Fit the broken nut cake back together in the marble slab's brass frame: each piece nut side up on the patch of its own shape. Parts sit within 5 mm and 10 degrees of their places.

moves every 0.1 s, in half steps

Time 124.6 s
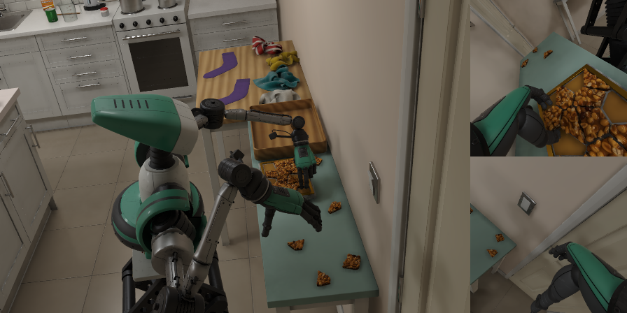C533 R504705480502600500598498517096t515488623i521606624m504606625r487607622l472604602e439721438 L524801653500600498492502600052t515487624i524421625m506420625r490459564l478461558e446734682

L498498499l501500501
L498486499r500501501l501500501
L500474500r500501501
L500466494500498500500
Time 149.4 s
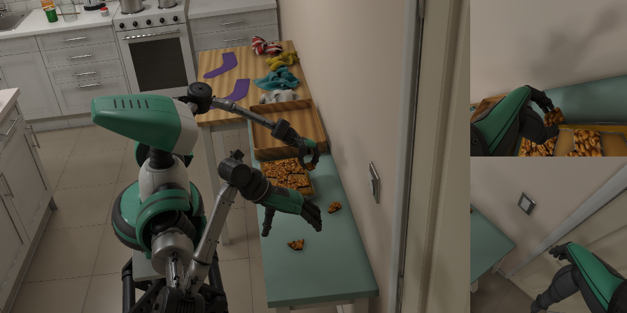C533 R504705480502600500598498517096t515488623i521606624m504606625r487607622l472604602e439721438 L533793668501600501418502442028t515476624i524434625m506433625r490460562l479460556e437718687

L480502440499428502500e568490465
L480502440501428502500e572488458
L478502440501428504500e571494454
L479504442499430502500e571504449
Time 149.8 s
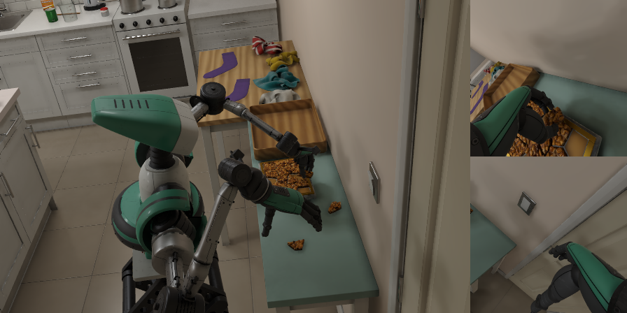C533 R505705480502600500598498517096t515488623i521606624m504606625r487607622l472604602e439721438 L529793656502600502457502410028t515476624i524434625m506433625r490460562l479460556e451717679

L479510444499434502500e564512450
L483510451499442504500e556506451
L486510461499454504500e543502458
L491510474499470502500e527504472
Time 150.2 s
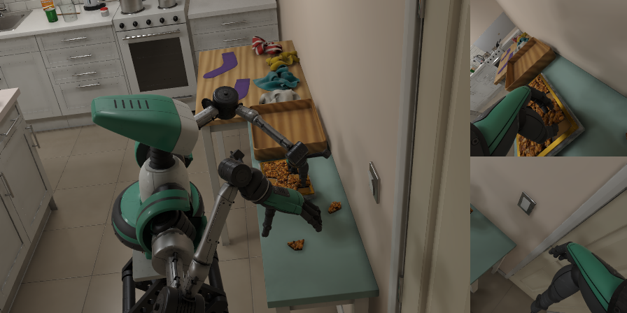C533 R505705480502600500598498517096t515488623i521606624m504606625r487607622l472604602e440721438 L525795645500600502497502400028t515476624i524434625m506433625r490460562l479460556e462718669

L495508488499484502500
L497502495
L498502499
L500500500
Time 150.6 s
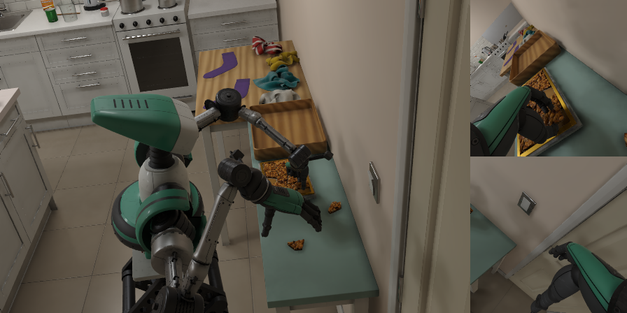C533 R504705480502600500598498517096t515488623i521606624m504606625r487607622l472604602e439721438 L524796644500600502505502400028t515476624i524434625m506433625r490460562l479460556e464719667

hold
hold
L501502498
L502504499500498500500
L502508499
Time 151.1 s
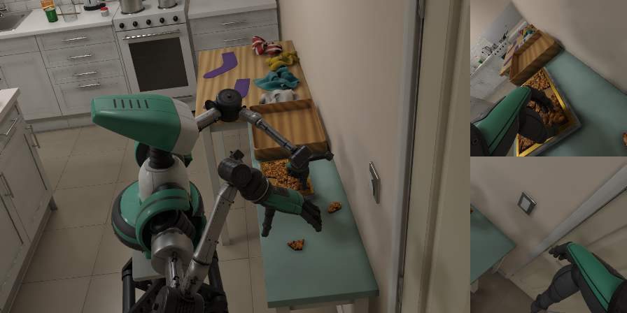C533 R504705480502600500598498517096t515488623i521606624m504606625r487607622l472604602e439721438 L524797643499600502505502400028t515476624i524434625m506433625r490460562l479460556e464719667

L500508500t501498500i499501500
L500506500t500499500i500501500m500501500
Lt500501500i500499500m500499500
Lt500501500m500498500
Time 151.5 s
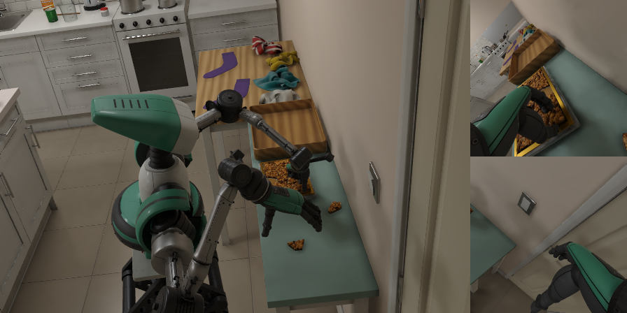C533 R504705480502600500598498517096t515488623i521606624m504606625r487607622l472604602e439721438 L525798643499600502505502400029t515477625i524433625m507432625r490460562l479460556e464720667

Lt500502500i500498500m500497500
Lt500503500i500497500m500497500
Lt500505500i500493500m500494500r500500501l500500501
Li500493500r500500502l500500502
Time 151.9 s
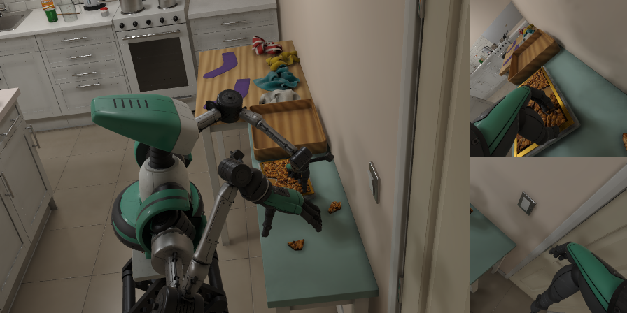C533 R504705480502600500598498517096t515488623i521606624m504606625r487607622l472604602e439721438 L525798643499600502505502400038t515481625i524428625m507427625r490460563l479460556e464720667

Lt500502500m500496500l500501502
Lr500500502l500501502
Lr500500502
Ll500500502
L500492500
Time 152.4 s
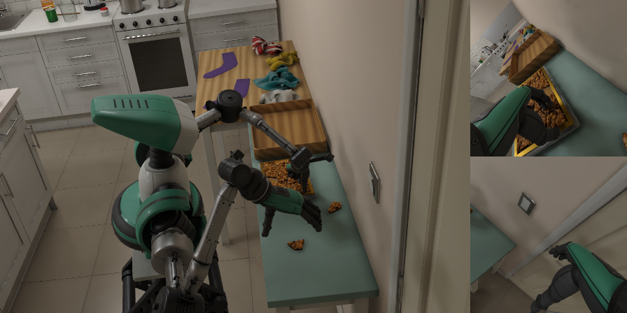C533 R504705480502600500598498517096t515488623i521606624m504606625r487607622l472604602e439721438 L525798643499600502505502400042t515482625i524425625m507425625r491460566l479461559e464720667

L500484500
L501480498501504498500
L503480497501510498500t500502500i500498500m500498500
L509484490500522500500t500508500i500492500m500492500
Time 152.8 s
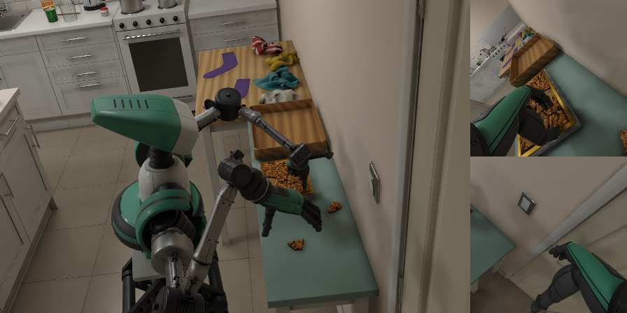C533 R504705480502600500598498517096t515488623i521606624m504606625r487607622l472604602e439721438 L525794643500600502500502400044t515483625i524423625m507423625r490460566l479461560e464718667

L515490484500538500500t500513500i500487500m500487500
L521496479500552500500t500517500i500484500m500483500e492484506
L526498476500562500500t500518500i499483500m500483500e489484509
L527498472500566500500i500488500m500488500e486488513
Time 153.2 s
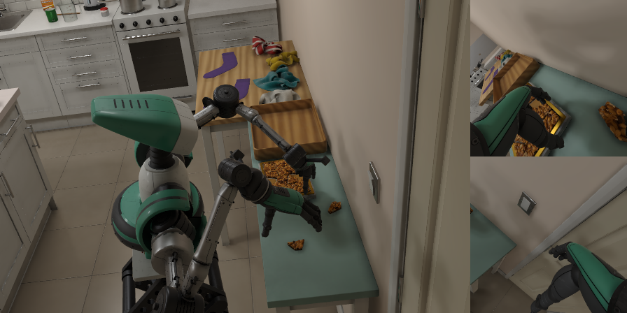C533 R504705480502600500598498517096t515488623i521606624m504606625r487607622l472604602e439721438 L529793639500600502468502405079t515500625i524406626m507406626r490460566l479461560e462715668

L527498472501568498500t500507499e483492516
L527498472499568498500i500498500e483496516
L527500472498568499500e480498519
L527500472500568500500e483498516
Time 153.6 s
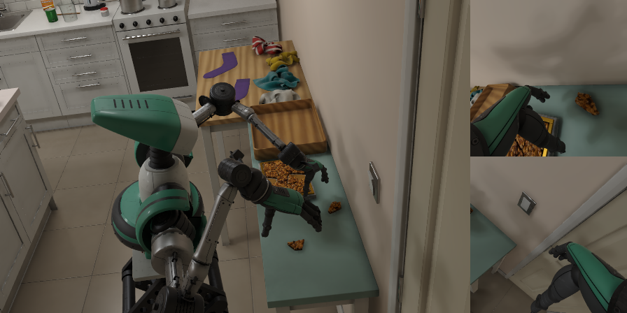C533 R504705480502600500598498517096t515488623i521606624m504606625r487607622l472604602e439721438 L535793633501600501427501432092t515507624i524399626m507400626r490460566l479461560e459714672

L529498473501568498500e483500516
L529500473499568498500e486502513
L529502473499568498500e486502513
L526510474498566499500e494508507
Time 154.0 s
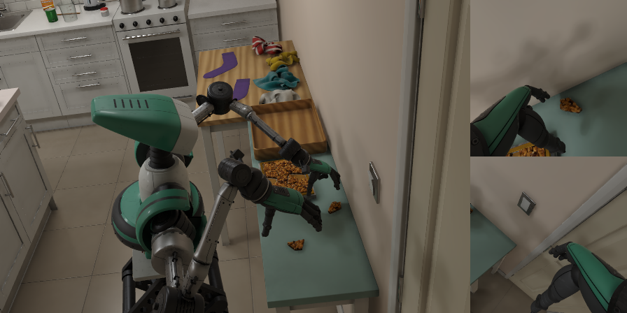C533 R504705480502600500598498517096t515488623i521606624m504606625r487607622l472604602e439721438 L542793626502600501402502481093t515507624i524399626m507400626r490460566l479461560e456714674

L524522476498560499500e502510501
L523526479499550498500
L519526485499538498500
L510522493498524499500
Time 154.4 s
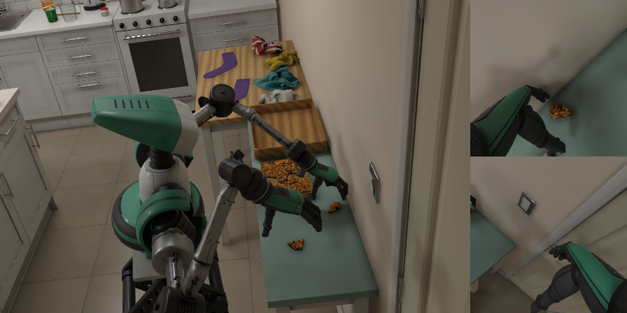C533 R505705480502600500598498517096t515488623i521606624m504606625r487607622l472604602e440721438 L546798623502600500401502513093t515507624i524399626m507400626r490460566l479461560e458716673

L503516497498512499500
L501508498
L500502500500500500500
L500500500
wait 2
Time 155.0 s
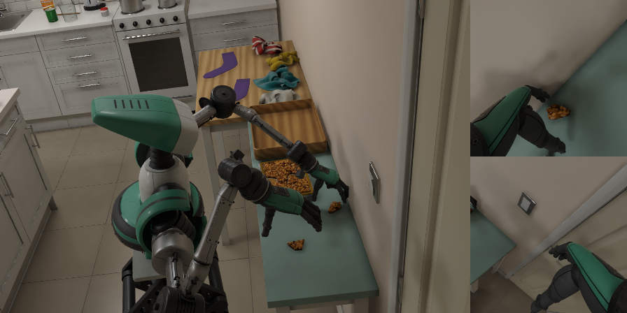C533 R504705480502600500598498517096t515488623i521606624m504606625r487607622l472604602e440721438 L546800622502600500402502518093t515507624i524399626m507400626r490460566l479461560e458718673

L500508500
L498516499
L498520499
L500522500t500496501i500502500m500502500
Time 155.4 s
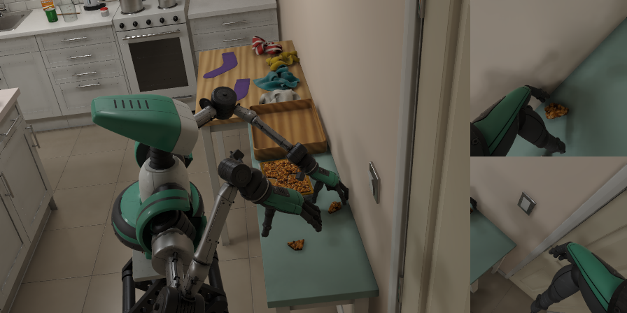C533 R504705480502600500598498517096t515488623i521606624m504606625r487607622l472604602e440721438 L546803622502600500402502518093t515507624i524399626m507400626r490460566l479461560e459719673

L500518500t500494501i500504500m500504500
L499512502t500494500
L499506502i500503500m500504500
Lt500498500i500503500m500504500
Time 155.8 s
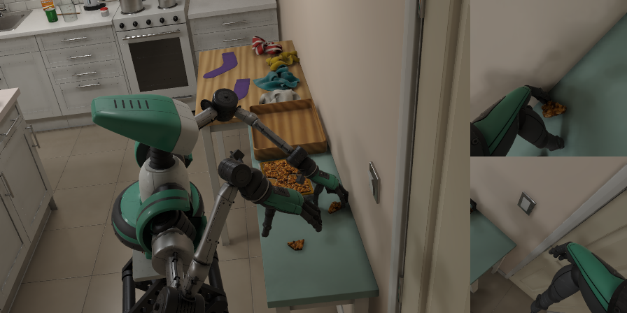C533 R504705480502600500598498517096t515488623i521606624m504606625r487607622l472604602e440721438 L546806622502600500402502518083t515501625i524403626m507404626r490460566l479461560e459721672

Lt500496500i500504500m500504500
Lt500495500m500505500
Lt500497500i500503500m500505500
Lt500497500i500503500m500505500
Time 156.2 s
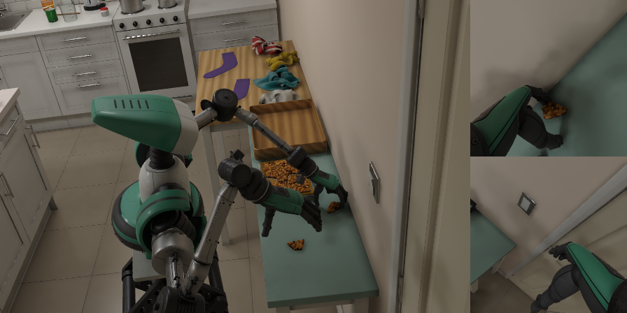C533 R504705480502600500598498517096t515488623i521606624m504606625r487607622l472604602e440721438 L546806622502600500402502518073t515496625i524408626m507410626r490460566l479461560e459721672

Lt500496500i500503500m500505500
Li500503500m500505500
Lt500497500i500503500m500505500
Lt500497500i500503500m500505500
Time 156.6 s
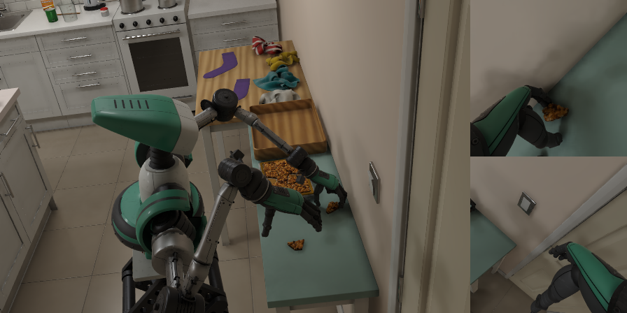C533 R504705480502600500598498517096t515488623i521606624m504606625r487607622l472604602e440721438 L546806622502600500402502518064t515493625i524411626m506416626r490460566l479461560e459721672

Lt500496500i500503500m500505500
Li500503500m500506500
Lt500496500i500503500m500506500
Lt500496500i500504500m500506500
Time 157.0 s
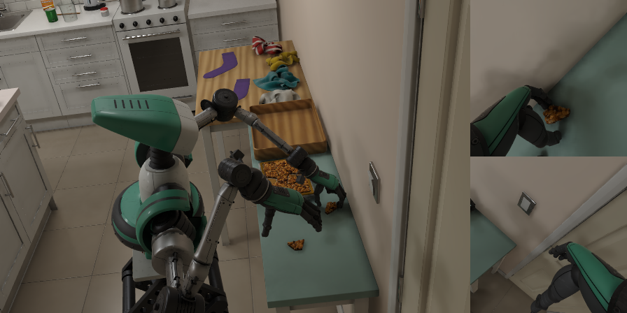C533 R504705480502600500598498517096t515488623i521606624m504606625r487607622l472604602e440721438 L546806622502600500402502518055t515489625i524415626m506422626r490460566l479461560e459721672

Lt500496500i500504500m500506500
Lt500496500i500504500m500506500
Lt500496500i500504500m500506500
Lt500496500i500505500m500506500
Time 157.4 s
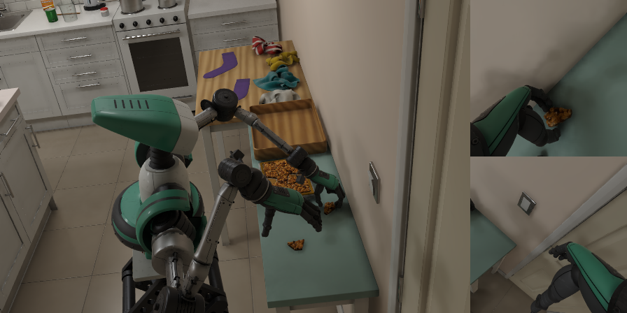C533 R504705480502600500598498517096t515488623i521606624m504606625r487607622l472604602e440721438 L546806622502600500402502518044t515484625i524420626m506430626r490460566l479461560e459721672

Lt500496500i500505500m500506500
Lt500496500i500506500m500506500
Lt500495500i500506500m500506500
Lt499500500i500506500m500501500
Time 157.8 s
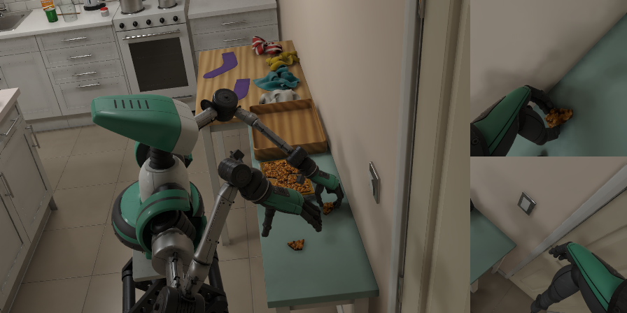C533 R504705480502600500598498517096t515488623i521606624m504606625r487607622l472604602e440721438 L546806622502600500402502518035t516481625i524427626m506435626r490460566l479461560e459721672

Li500506500m500500499
Li500507500
Lt500497499i500501499m500503499
Lt501498500i500499500m500501501
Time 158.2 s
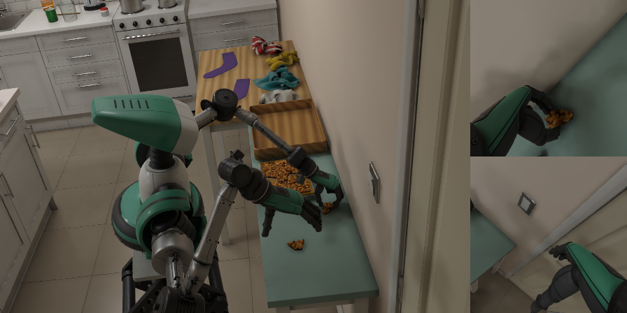C533 R504705480502600500598498517096t515488623i521606624m504606625r487607622l472604602e440721438 L546806622502600500402502518034t515483625i524432626m506436625r490460566l479461560e459721672

Lt501500500i500497500m500499501
Lt500501500i500497500m500497500
Lt500502500i500497500m500497500
Lt500503500i500496500m500497500
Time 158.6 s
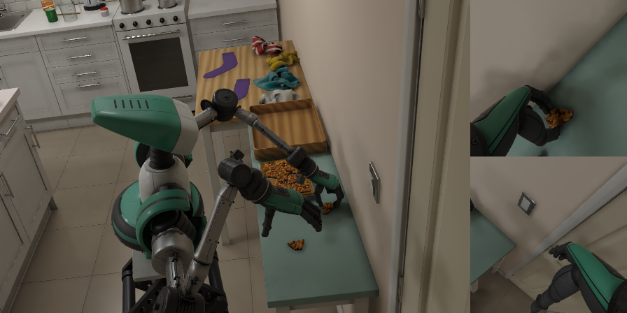C533 R504705480502600500598498517096t515488623i521606624m504606625r487607622l472604602e440721438 L546806622502600500402502518036t515483625i524428626m507434626r490460566l479461560e459721672

Lt500504500i500495500m500490500
Lt500501500i500497500
Lt500498500m500493499
hold
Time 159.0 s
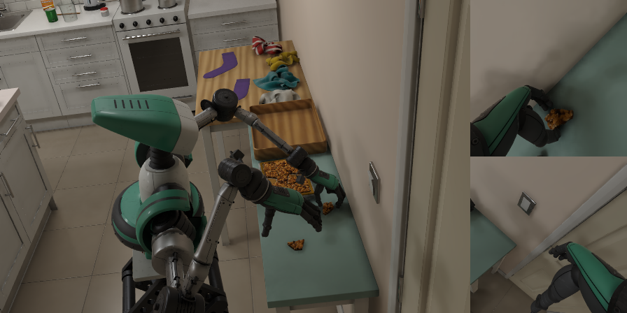C533 R504705480502600500598498517096t515488623i521606624m504606625r487607622l472604602e440721438 L546806622502600500402502518046t515486625i524424626m507425626r490460566l479461560e459721672

L500498500
L500494500
L500490500
L500484500
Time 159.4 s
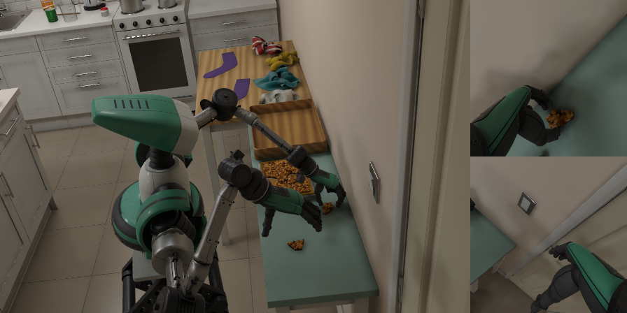C533 R504705480502600500598498517096t515488623i521606624m504606625r487607622l472604602e440721438 L546805622502600500402502518045t515483625i524424626m507424625r490460566l479461560e459720672

L500478500e498484499
L500476500
L499480498
L498490499
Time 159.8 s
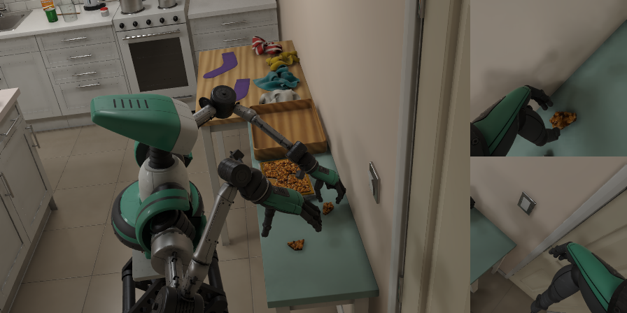C533 R504705480502600500598498517096t515488623i521606624m504606625r487607622l472604602e439721438 L546801622502600500402502518045t515483625i524424626m507424625r490460566l479461560e458718673

hold
hold
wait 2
L498500499500496500500
L499500498500492500500
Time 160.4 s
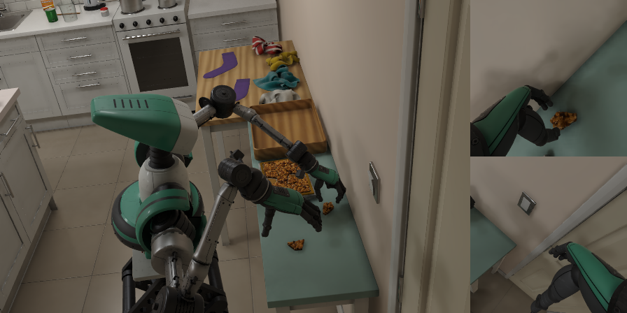C533 R504705480502600500598498517096t515488623i521606624m504606625r487607622l472604602e439721438 L546800622502600500401502517045t515483625i524424626m507424625r490460566l479461560e458718673

L497500497500482500500
L495500496500474500500t500501500i500498500m500498500
L495498496500470500500t500502500
L495498495500472500500m500498500
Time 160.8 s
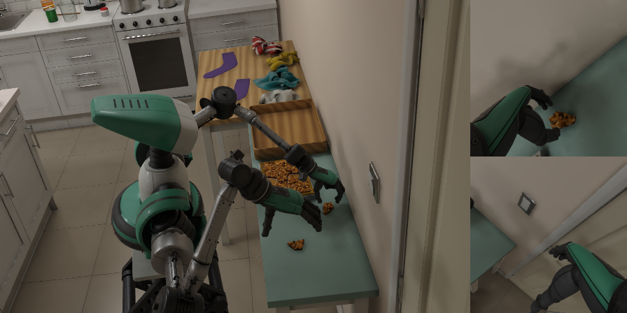C533 R504705480502600500598498517096t515488623i521606624m504606625r487607622l472604602e439721438 L545800621502600500400502500047t515484625i524422626m507422625r490460566l479461560e459719672

L497498497500480500500e512496489
L499500498500490500500
hold
hold
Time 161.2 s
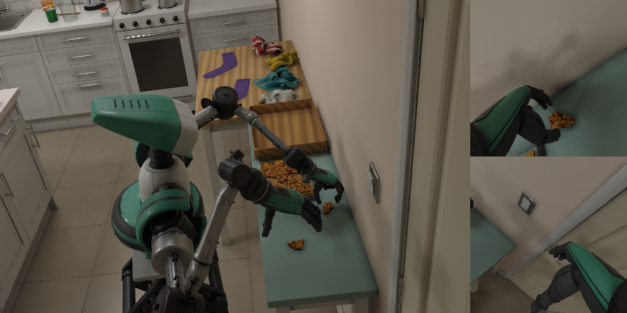C533 R504705480502600500598498517096t515488623i521606624m504606625r487607622l472604602e439721438 L545800621502600500400502491048t515485625i524422626m507422625r490460566l479461560e460718671

hold
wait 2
L499508502
L499516502
L499520502
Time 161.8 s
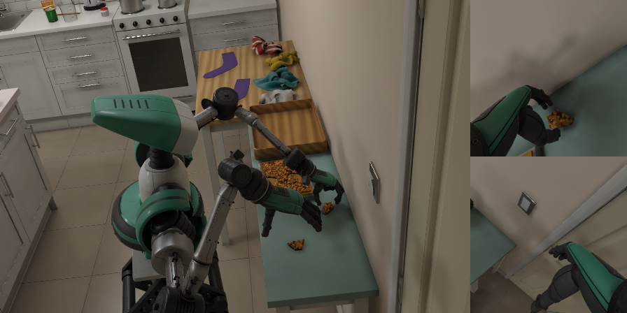C533 R504705480502600500598498517096t515488623i521606624m504606625r487607622l472604602e439721438 L545802621502600500400502491048t515485625i524422626m507422625r490460566l479461560e461719671

L499520502t500496500i500504500m500503500
L500518500t500494500i500506500m500505500
L500512500i500506500m500505500
L500506500t500495500i500507500m500505500
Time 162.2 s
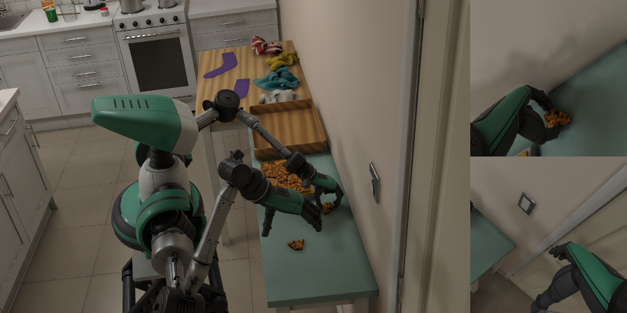C533 R504705480502600500598498517096t515488623i521606624m504606625r487607622l472604602e439721438 L545806621502600500400502491038t515480625i524427626m507426625r490460566l479461560e461721670

Lt500495500i500507500m500505500
Lt500500499i500502500m500505500
Lm500505500
Lt500498500i499503499m500501500
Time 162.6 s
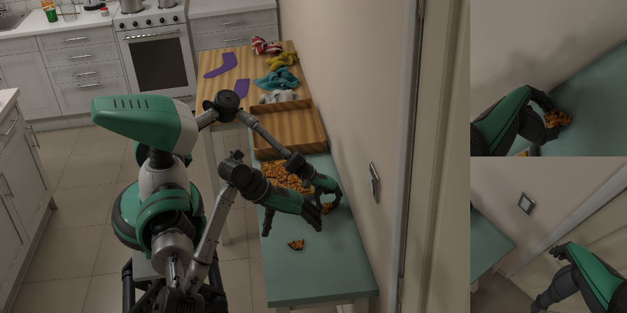C533 R504705480502600500598498517096t515488623i521606624m504606625r487607622l472604602e439721438 L545806621502600500400502491036t515481624i524429626m507431626r490460566l479461560e461721670

Lt500493500i499506499r500500499l500500499
Lr500500498l500500498
Lm500501499r500500497l500500497
L500496500
L500480500i500504499r499499498l501500498
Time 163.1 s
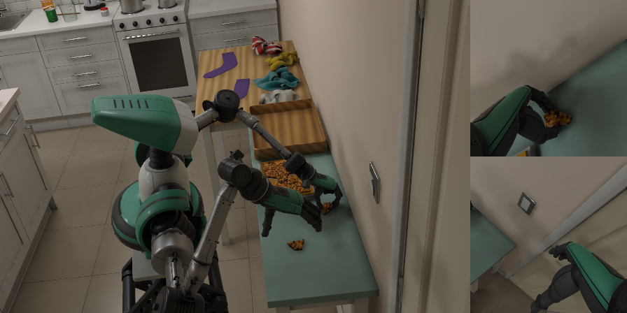C533 R504705480502600500598498517096t515488623i521606624m504606625r487607622l472604602e439721438 L544806621502600500400502491033t515479625i524431626m507431625r491460563l478461557e461721670

L500460500
L499446504500504500500
L495444509500510500500e479468515
L490456522500524500500
